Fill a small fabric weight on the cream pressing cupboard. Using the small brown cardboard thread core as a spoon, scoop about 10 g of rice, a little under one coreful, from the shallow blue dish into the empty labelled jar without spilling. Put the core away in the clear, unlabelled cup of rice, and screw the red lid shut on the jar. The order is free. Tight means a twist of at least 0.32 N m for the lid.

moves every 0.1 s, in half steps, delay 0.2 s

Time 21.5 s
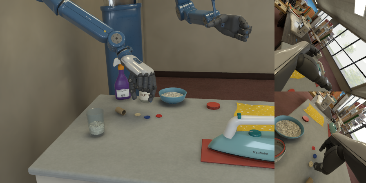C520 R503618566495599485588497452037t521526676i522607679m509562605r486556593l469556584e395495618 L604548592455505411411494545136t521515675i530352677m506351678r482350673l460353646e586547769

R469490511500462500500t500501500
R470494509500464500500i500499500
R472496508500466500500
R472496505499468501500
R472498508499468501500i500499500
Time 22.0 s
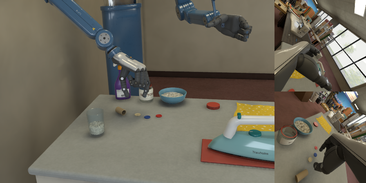C520 R496615567500598482599497484036t521527676i521606678m509562605r486557594l470556585e393479609 L604548591455505411411494545136t521515675i530352677m506351678r482350673l460353646e586547769

R472500508499464501500
R467500509500462503500
R466502508500460503500e563456462
R466504508500460503500e550476474
R464508509500458503500e537492484
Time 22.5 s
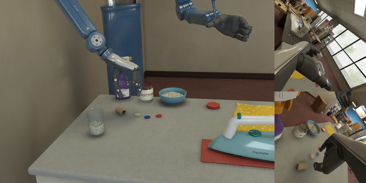C520 R488616569507598480598497517035t521527676i521606678m509562605r486557594l470556585e404462598 L604548591455505411411494545136t521515675i530352677m506351678r482350673l460353646e586547769

R464510509497458503500e527504491
R464510509497458503500e520512495
R467510509497460503500e517516498
R467510509499460501500e514520500
R469510508499462501500e507526504
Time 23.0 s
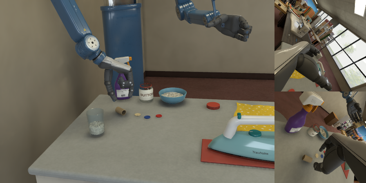C520 R480618570513597481586499551035t521527676i521606678m509562605r486557594l470556585e407462597 L604548592455505411411494545136t521515675i530352677m506351678r482350673l460353646e586547769

R479506507500474503500e508520503
R491502503e507514502
Re511506497
hold
hold
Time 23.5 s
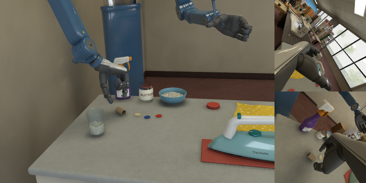C520 R475620571515597483575500566035t521527676i521606678m509562605r486557594l470556585e407465598 L604549591455505411411494545136t521515675i530352677m506351678r482350673l460353646e586547769

hold
R503492500501516501500e491506505
R507486496504532502500e471508513
R507484493506542503500e464508518
R507482493507542502500
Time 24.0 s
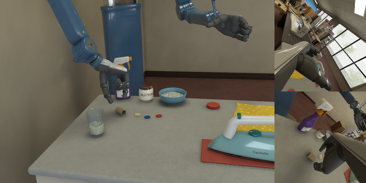C520 R476619570512598483582500558035t521527676i521606678m509562605r486557594l470556585e404465599 L604548591455505411411494545136t521515675i530352677m506351678r482350673l460353646e586547769

R509482495507542502500
R510484493506542503500
R510484493506540503500
R509484492504540502500
R507484493504540502500
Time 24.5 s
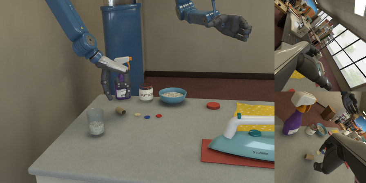C520 R477616568504599486597500525035t521527676i521606678m509562605r486557594l470556585e399463601 L604548592455505411411494545136t521515675i530352677m506351678r482350673l460353646e586547769

R507486493506542500500
R506488494504542499500
R504492496504540499500
R504496496504540499500
R506496497503540497500
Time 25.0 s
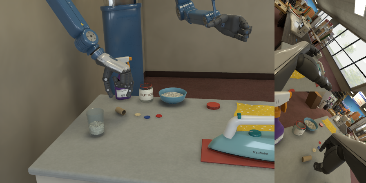C520 R478614566500600491600500492035t521527676i521606678m509562605r486557594l470556585e395462602 L604548591455505411411494545136t521515675i530352677m506351678r482350673l460353646e586547769

R504498499503542497500
R501496499503542497500
R503498497503540497500
R504496496501540499500
R504498496501540499500
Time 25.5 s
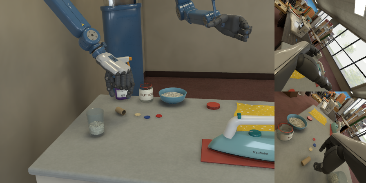C520 R479614564499600496590499457035t521527676i521606678m509562605r486557594l470556585e389467607 L604548592455505411411494545136t521515675i530352677m506351678r482350673l460353646e586547769

R503498497503542497500
R503498500501542499500
R503498500500542500500
R504498504499540501500
R503500506499540501500
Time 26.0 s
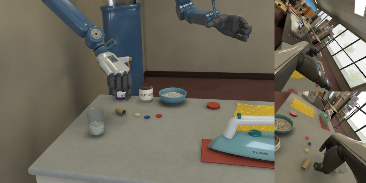C520 R480614563499600500569500428035t521527676i521606678m509562605r486557594l470556585e384474613 L604548591455505411411494545136t521515675i530352677m506351678r482350673l460353646e586547769

R503500509498540504500
R501500510498540504500
R503500511497540506500
R503500511497540506500e527528496
R503502511497540506500e533528494
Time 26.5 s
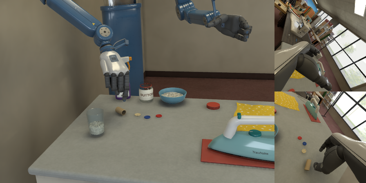C520 R480614564497600500536501407035t521527676i521606678m509562605r486557594l470556585e385482617 L604548591455505411411494545136t521515675i530352677m506351678r482350673l460353646e586547769

R501500507497542506500
R504500510498542507500
R504500510498540507500
R504502510498540507500
R501502510500540508500
